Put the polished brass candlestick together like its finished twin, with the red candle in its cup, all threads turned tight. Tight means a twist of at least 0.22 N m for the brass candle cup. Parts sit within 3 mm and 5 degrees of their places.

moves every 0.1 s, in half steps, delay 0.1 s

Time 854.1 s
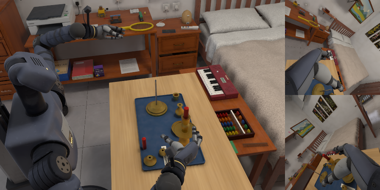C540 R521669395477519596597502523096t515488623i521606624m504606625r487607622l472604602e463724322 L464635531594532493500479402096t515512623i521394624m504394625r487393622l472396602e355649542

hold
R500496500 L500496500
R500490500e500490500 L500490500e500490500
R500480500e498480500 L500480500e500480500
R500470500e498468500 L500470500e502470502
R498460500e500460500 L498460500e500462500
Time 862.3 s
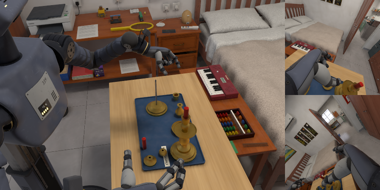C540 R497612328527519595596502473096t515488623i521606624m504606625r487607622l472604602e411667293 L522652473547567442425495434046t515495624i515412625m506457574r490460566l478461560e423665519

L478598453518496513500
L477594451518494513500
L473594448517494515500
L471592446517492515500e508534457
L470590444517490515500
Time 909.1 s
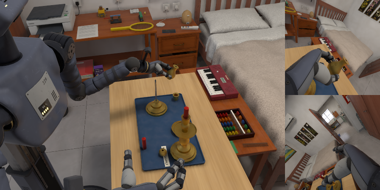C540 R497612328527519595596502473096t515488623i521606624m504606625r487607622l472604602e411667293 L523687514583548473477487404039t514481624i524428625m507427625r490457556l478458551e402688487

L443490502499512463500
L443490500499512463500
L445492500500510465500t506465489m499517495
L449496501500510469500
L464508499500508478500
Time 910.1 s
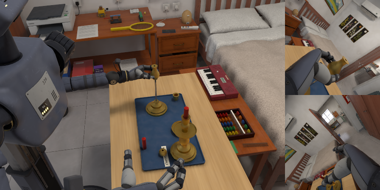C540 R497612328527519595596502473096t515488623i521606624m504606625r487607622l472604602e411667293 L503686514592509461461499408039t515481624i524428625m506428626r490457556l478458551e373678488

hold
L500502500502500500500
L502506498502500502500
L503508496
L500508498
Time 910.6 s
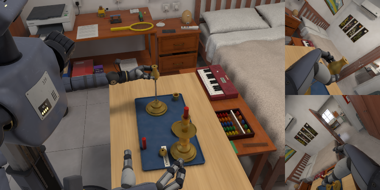C540 R497612328527519595596502473096t515488623i521606624m504606625r487607622l472604602e411667293 L503687514591510461460500408039t515481624i524428625m506428626r490457556l478458551e373678488

L500508500
L500508500
L500510500
L498510500
L498506498
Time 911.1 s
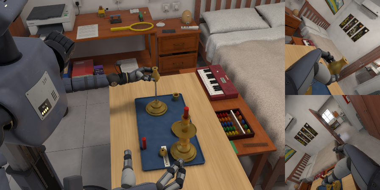C540 R497612328527519595596502473096t515488623i521606624m504606625r487607622l472604602e411667293 L503690513591510461461499408039t515481624i524428625m506428626r490457556l478458551e374679488

hold
hold
L500498500
hold
L500512500
L498536500
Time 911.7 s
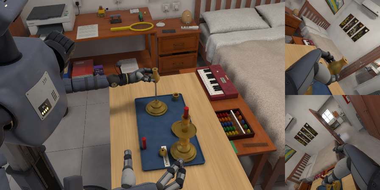C540 R497612328527519595596502473096t515488623i521606624m504606625r487607622l472604602e411667293 L503691513591510461461500408039t515481624i524428625m506428626r490457556l478458551e374679488

L498560500
L500576500
L500584500
L500586500
L498582500
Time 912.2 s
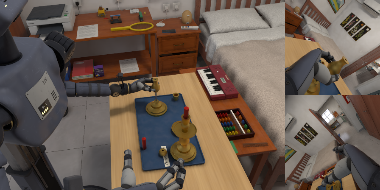C540 R497612328527519595596502473096t515488623i521606624m504606625r487607622l472604602e411667293 L503710513591510461461500408039t515481624i524428625m506428626r490457556l478458551e378681488

L498576500
L498562500
L500540498
L500520498
hold
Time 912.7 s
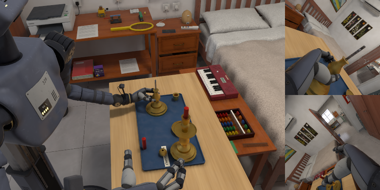C540 R498612328527519595596502473096t515488623i521606624m504606625r487607622l472604602e411667293 L503726513591509461461500408039t516481624i524428625m506428626r490457556l478458551e385684488

hold
hold
hold
L500500500500500500500
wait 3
L500502500t502478495i498510498m500510497
L500504500t500496500i500502500m500502500
L500504500500500502500t500501500i500499500m500499500
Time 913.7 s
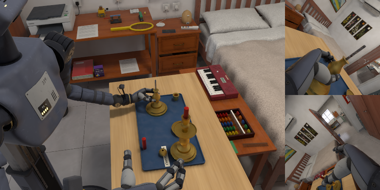C540 R497612328527519595596502473096t515488623i521606624m504606625r487607622l472604602e411667293 L503726513591509461461500408039t516482624i524427626m506428626r490457556l478458551e386684488

Lt500502500i500498500m500498500
Lt500503500i500497500m500497500
L498500502t499505500i500494500m500494500r500501501l500501501
L489494506t499511499i500487499m500487499r500501502
L476484510t499509499i499490499m500489499r500502506l501502505
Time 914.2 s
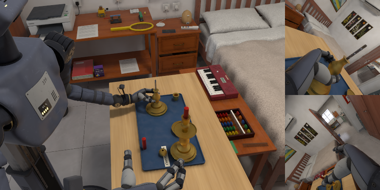C540 R497612328527519595596502473096t515488623i521606624m504606625r487607622l472604602e411667293 L503727513591510461461500408050t516487625i524422626m507422626r490458556l478459551e386684488

L453474510504502503500t499505500r500501504l501501503
L441466501507504507500t499493500i500506500m500505500r500501508l501501507
L448468472514508515500t500493500i500506500m500511500
L466472443521514520500t500494500i500506500
L477478427522516522500t500495500i500505500m500505500l500500501
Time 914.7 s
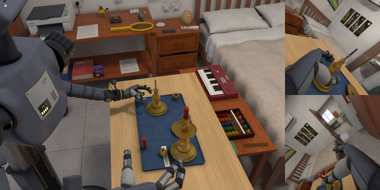C540 R497612328527519595596501473096t515488623i521606624m504606625r487607622l472604602e411667293 L491720511588521458457503410053t515488624i524419625m507421625r490460565l479461559e373677489

L483482426522516522500i500505500m500502500
L494488432524516523500t500496500
L507492440524516525500i500501500m500502500
L522498449524516525500t501490499i500504500m500506499r500500498l501500498
L533502453524516525500t500497500i500501500m500501500r500501500l501500500
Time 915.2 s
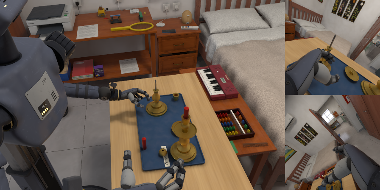C540 R497612328527518595596502473096t515488623i521606624m504606625r487607622l472604602e411667293 L489718492574549454443510419043t515483624i524424625m507425625r490459566l478461559e364674485

L542506459524516525500t500501500i500500501m500498500
L548508462522514524500i500498500r500500501l500500501
L553512465522514524500i500499500e562524526
L557512468524516525500
L560516470524516525500
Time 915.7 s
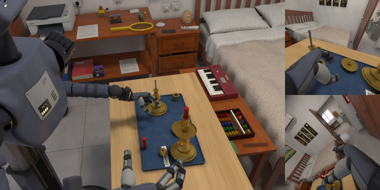C540 R497612328527519595596502473096t515488623i521606624m504606625r487607622l472604602e411667293 L499720483556571457431512429043t515482624i524425625m507424625r490460566l479461559e375679488

L562516471524514525500
L564518473524514525500
L568518474524516525500
L570520474522516524500
L572520475522514524500
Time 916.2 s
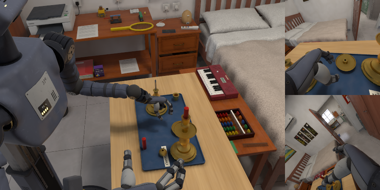C540 R497612328527519595596502473096t515488623i521606624m504606625r487607622l472604602e411667293 L517726475530591470418508444043t515482624i524424625m507424625r490460566l479461559e400685494

L571522477522514524500
L569520478522514522500
L556516482519510518500
L541510489512508512500
L519506495
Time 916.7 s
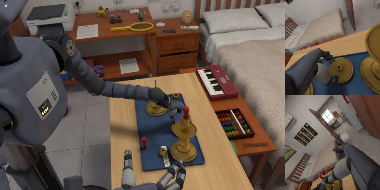C540 R498612328527519595596502472096t515488623i521606624m504606625r487607622l472604602e411667293 L533732470508599486411501454043t515482624i524424625m507424625r490460566l479461559e428685491

L504500499502502500500
hold
hold
L501522496e502500498
L503540494500498500500t500496500i500504500m500504500
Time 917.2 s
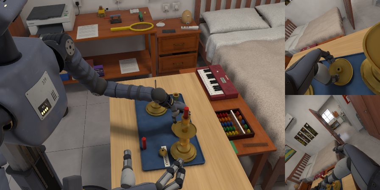C540 R497612328527519595596502473096t515488623i521606624m504606625r487607622l472604602e411667293 L535733470507599488410501456043t515482624i524424625m507424625r490460566l479461559e432684490

L503544494t500495500m500505500
L503536496i500505500m500505500
L500520498t500496500i500505500m500505500
L500506500t500497500m500505500
Lt500497500i500505500m500505500
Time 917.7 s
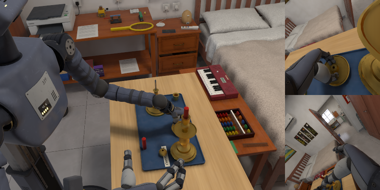C540 R497612328527519595596502473096t515488623i521606624m504606625r487607622l472604602e411667293 L536742469507599488411500455031t515477624i524431625m507431625r490460566l479461559e433685487

Lt500497500i500505500m500505500
Lt500496500m500505500
Li500505500m500505500
Lt500496500i500505500m500505500
Lt500496500i500505500m499500500
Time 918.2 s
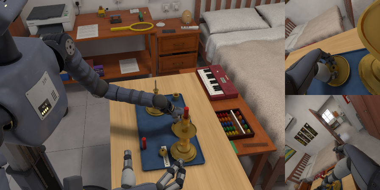C540 R497612328527519595596502473096t515488623i521606624m504606625r487607622l472604602e411667293 L536742469507599488411500455020t515472624i524437625m507437626r490460566l479461559e433685487

Lt500496500i499500500m500499500
Lt500493498i499504499m500505498r500500499
Lt501487496i499507497m500509496r500500497l500500497
Li499508497l501500497
Lt501487496i499509497m499509496r500500497
Li498508498r500500497l501499498
Lt501486496l500500498
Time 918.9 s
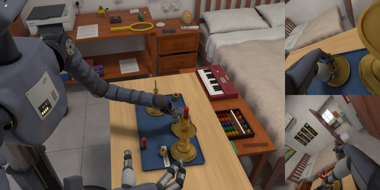C540 R497612328527519595596502473096t515488623i521606624m504606625r487607622l472604602e411667293 L536742469507599488411500455015t516469624i524439625m506439625r490460563l479461557e433685487

Lr500500497l500500498
Li499508497m500507498r500500497l500500498
L498498500
Lr500499497l500499498
hold
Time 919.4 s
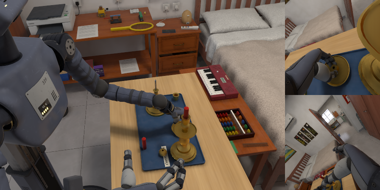C540 R497612328527519595596502473096t515488623i521606624m504606625r487607622l472604602e411667293 L535742469507599488411500455015t515469624i524440625m506439625r490460559l479460553e433685487

hold
L500488500r500499499l500499499
L498472502
L497448504t501485495i498508497r500499499l500499499
L494426509500496500500t501483494i498509497m500508496r500499499
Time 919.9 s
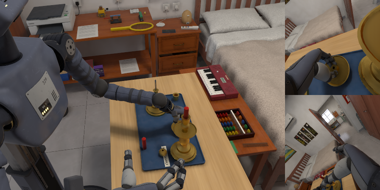C540 R498612328527519595596502473096t515488623i521606624m504606625r487607622l472604602e411667293 L535738469506599488411500455015t515470624i524440625m506439625r490459557l478459552e432685487

L486410522500490500500t502481493i498510496m500510495
L476408532500486500500t502480493i498511496r499499499
L470408541500482500500e488488534
L467410545500480502500
L467410547500480502500
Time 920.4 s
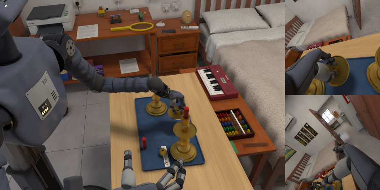C540 R497612328527519595596502473096t515488623i521606624m504606625r487607622l472604602e411667293 L530715477508599489417501445015t515469624i524440625m506440625r490457556l478458551e430683494

L467412547500480500500
L464416550500480500500
L460420554500480500500
L456426561500478500500
L453432567500478500500
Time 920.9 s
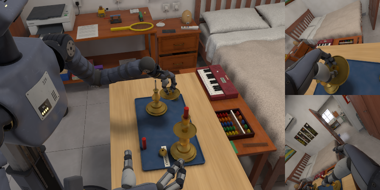C540 R498612328527519595596502473096t515488623i521606624m504606625r487607622l472604602e411667293 L520694490510599490428501430015t515469624i524440625m506440625r490457556l478458551e427680501

L450446572500480502500e476482532
L445458575500480502500e466484530
L448470572500482500500e461490523
L454482561502484500500
L470500541502490500500
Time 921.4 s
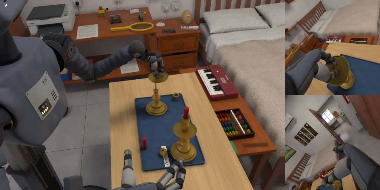C540 R497612328527519595596502473096t515488623i521606624m504606625r487607622l472604602e411667293 L507682509512599491442500419015t515469624i524440625m506440625r490457556l478458551e419676508

L486516520500494500500
L495514505
hold
L500498500
hold
L500498500502500502500
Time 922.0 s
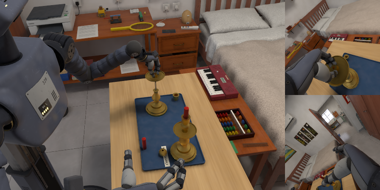C540 R498612328527519595596502473096t515488623i521606624m504606625r487607622l472604602e411667293 L504685513512599492445500416015t515469624i524440625m506440625r490457556l478458551e414677508

L500498498505500505500
L502498498509500508500
L502502498
L500504498
L498508498
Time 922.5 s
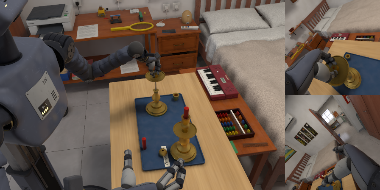C540 R498612328527519595596502473096t515488623i521606624m504606625r487607622l472604602e411667293 L504686513508600496445501416015t515469624i524440625m506440625r490457556l478458551e416676509

L498508500
L498508500
L498506500
L500506500
L500506500
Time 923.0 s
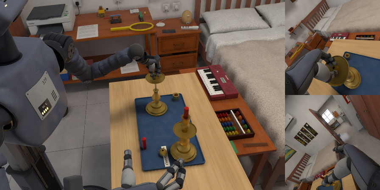C540 R497612328527519595596502473096t515488623i521606624m504606625r487607622l472604602e411667293 L504688513508600496445501416015t515469624i524440625m506440625r490457556l478458551e415677508

L500504500
hold
hold
hold
L498520498
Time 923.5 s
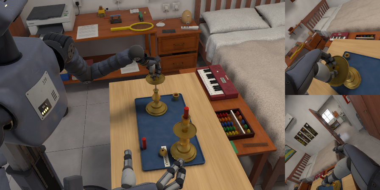C540 R497612328527519595596502473096t515488623i521606624m504606625r487607622l472604602e411667293 L504690513508600496445501416015t515469624i524440625m506440625r490457556l478458551e414677507

L498544498
L498560500e474508489
L498560502e475506491
L498546500
L498528500
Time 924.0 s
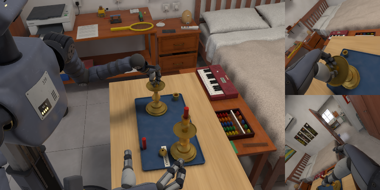C540 R497612328527519595596502473096t515488623i521606624m504606625r487607622l472604602e411667293 L504703513508600496445501416015t515469624i524440625m506440625r490457556l478458551e410679505

L500510500
hold
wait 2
L498504500t501489497i499506498m500505498
Lt500499500i500500501m500500501
L500502500t500502500i500498500m500498500
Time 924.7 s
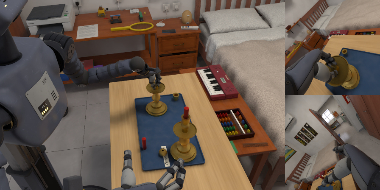C540 R497612328527519595596502473096t515488623i521606624m504606625r487607622l472604602e411667293 L504705513508600496445501416015t515469624i524440625m506440625r490457556l478458551e409679504

L500500500t500503500i500497500m500497500
L495492503t500504499i500497499m500496499
L489474506t500508500i500491500m500491500r500501502l500501501
L487452504500498498500t500509500i499487500m500488500r500502506l500500503
L494436497500494498500t500503501i499494500m500495500r500500505l500501504
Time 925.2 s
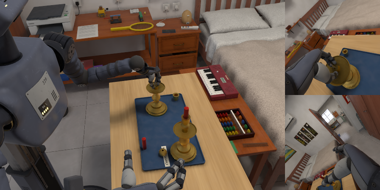C540 R498612328527519595596502473096t515488623i521606624m504606625r487607622l472604602e411667293 L503704513508600496445501416023t515473624i525436625m506436625r490457556l478458551e408679505

L525442472499486494500t500508501i499491500m500491500r500501503l501503504
L555458445499480492500t500508500i500492500m500492500r500500502l501502505e586510477
L565476424498476489500t500508500r500500502e593514460
L558488417498474487500r500500502e581516446
L535510409498472487500i500499500r500500502l501500502e555524431
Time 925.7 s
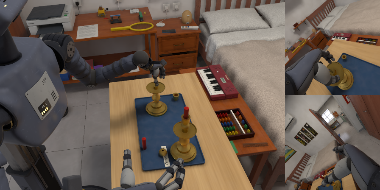C540 R497612328527519595596502473096t515488623i521606624m504606625r487607622l472604602e411667293 L511690504515599497458504410051t515486624i524420625m506420625r490459562l478461558e423681501

L514528403496472487500r500500502e530528424
L499542404496472487500r500500502e508530422
L493550407498474487500e493528419
L486556410498474487500r500501501e482528411
L481558413498474487500
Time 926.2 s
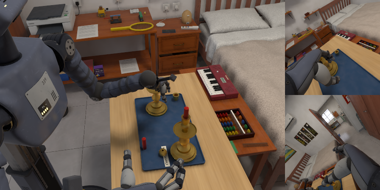C540 R497612328527519595596502473096t515488623i521606624m504606625r487607622l472604602e411667293 L516698479527596501483506402054t515488624i524419625m506419625r490459565l479461560e431688481

L477560414498476489500
L475560416498476489500
L474562418498478489500
L474562418498478489500e477504437
L472562418498478489500e489500451
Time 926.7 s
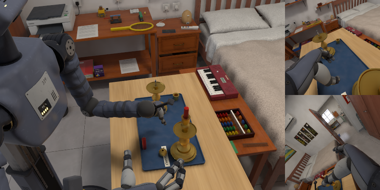C540 R497612328527519595596502473096t515488623i521606624m504606625r487607622l472604602e411667293 L511714456536593507506505400054t515488624i524419625m506419625r490460566l479461560e424692460

L472562420498476489500e505498470
L474562422496478491500e521496484
L477558429498480491500e527494485
L480544443498484491500e525494484
L485530459497488495500e519494487
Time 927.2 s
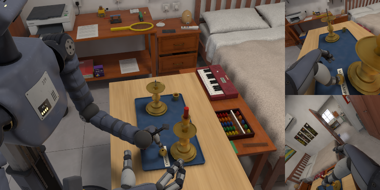C540 R497612328527519595596502473096t515488623i521606624m504606625r487607622l472604602e411667293 L504730435543589513526502404054t515488624i524419625m506419625r490460566l479461560e426691451

L492516478498494498500e512498492
hold
hold
hold
hold
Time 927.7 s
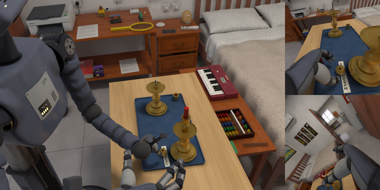C540 R497612328527519595596502473096t515488623i521606624m504606625r487607622l472604602e411667293 L502734430545588516532501405054t515488624i524419625m506419625r490460566l479461560e429691449

hold
L508512503
L515526507e516496503
L517534507e520494504
L517534507t500496500i500504500m500504500e516496499
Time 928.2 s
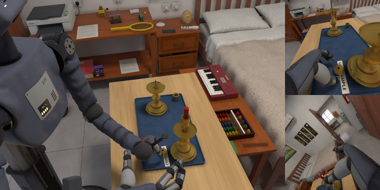C540 R497612328527519595596502473096t515488623i521606624m504606625r487607622l472604602e411667293 L504738431545588515532501405054t515488624i524419625m506419625r490460566l479461560e430691449

L515530505t500495500i500505500m500505500e513496496
L511524504498500502500t500495500i500505500m500505500
L506514501t500496500i500505500m500505500
L502504500500500500500t500496500i500505500m500505500
Lt500496500i500505500m500505500
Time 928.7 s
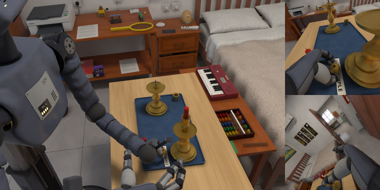C540 R497612328527519595596502473096t515488623i521606624m504606625r487607622l472604602e411667293 L507744431544589515532500405042t515482624i524425625m506425625r490460566l479461560e433689449

Lt500496500i500505500m500505500
L500500500t500496500i500505500m500505500
Lt500495500i500505500m500505500
Lt500498500i500501500m501500500
Lt501487497i499505498m500505498r500500499l500500499
Lt502475493i498511497m500510496r500500497l500500497
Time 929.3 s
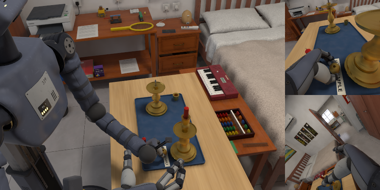C540 R497612328527519595596502473096t515488623i521606624m504606625r487607622l472604602e411667293 L507744431544588515532500405034t515479625i524431626m506432626r490460566l479461560e433689449

Lt503468489i498515495m499514494l501500497
Lt503470490i498516496r500500497
Lt502477494i499514497m500512496r500500497l501499497
Lt501479494i499513497m500511497
Lm500510497r500500497
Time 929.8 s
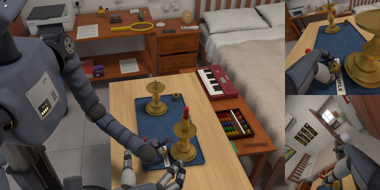C540 R497612328527519595596502473096t515488623i521606624m504606625r487607622l472604602e411667293 L507744431544588515532500405030t515476624i524431625m506432625r490460562l479461556e433689449

L500498500i498512497r500499497l500500498
L500486500
L502470502t502478494r500499498l500500498
L506448511500502500500
L514430525500506500500
